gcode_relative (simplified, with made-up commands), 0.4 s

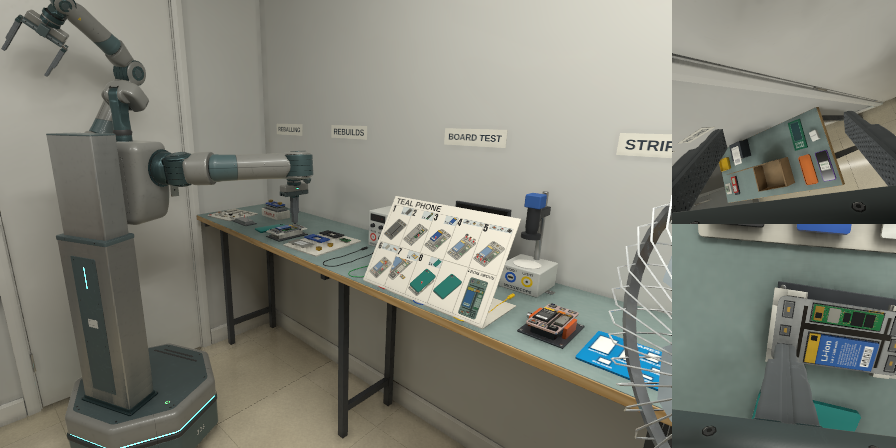R 516 -473 879, 0 0 -100, -89 45 0, 0. L -22 335 1539, -19 64 -75, 64 -49 -59, 128. Base. Camera -1104 -1292 1345, 90 34 -26, 36 -93 0

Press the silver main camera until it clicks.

T1 G91 G1 X-0.5 Y-0.2 Z-13.8 A0.0 B0.0 C0.0 S0.2
